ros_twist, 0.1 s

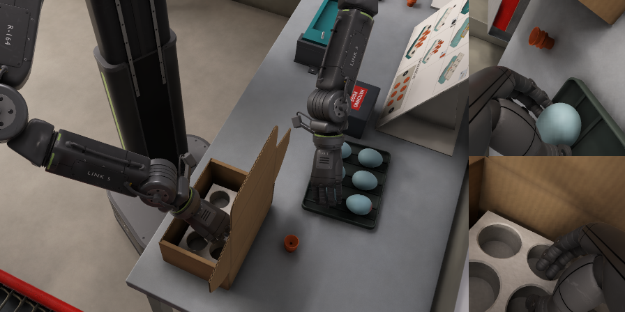R 505 -132 37, -10 24 -97, 92 39 0, 26, tips 12 20 104, 20 58 105, 5 58 105, -8 34 55, -18 33 49. L 570 104 34, 25 18 -95, -58 81 0, 39, tips 13 -14 105, 18 -65 105, 3 -65 105, -10 -62 102, -23 -63 92. Base. Camera 922 -400 989, -47 34 -82, 58 81 0

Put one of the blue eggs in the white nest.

right_twist: {linear: {x: -0.003, y: -0.003, z: 0.157}, angular: {x: 0.00, y: 0.00, z: 0.00}}
right_gripper: {position: 0.026}
right_thumb: {thumb_x: 0.000, thumb_y: -0.011, thumb_z: 0.000}
right_index: {index_x: 0.000, index_y: 0.015, index_z: 0.000}
right_middle: {middle_x: 0.000, middle_y: 0.011, middle_z: 0.001}
right_ring: {ring_x: 0.000, ring_y: 0.000, ring_z: 0.000}
right_little: {little_x: 0.000, little_y: 0.000, little_z: 0.000}
left_twist: {linear: {x: 0.002, y: 0.005, z: 0.011}, angular: {x: 0.00, y: 0.00, z: 0.00}}
left_gripper: {position: 0.023}
left_thumb: {thumb_x: 0.000, thumb_y: 0.000, thumb_z: 0.000}
left_index: {index_x: 0.001, index_y: 0.021, index_z: -0.002}
left_middle: {middle_x: 0.000, middle_y: 0.013, middle_z: 0.001}
left_ring: {ring_x: 0.000, ring_y: 0.015, ring_z: 0.000}
left_little: {little_x: 0.000, little_y: 0.013, little_z: 0.000}
cmd_vel: {linear: {x: 0.000, y: 0.000}, angular: {z: 0.00}}
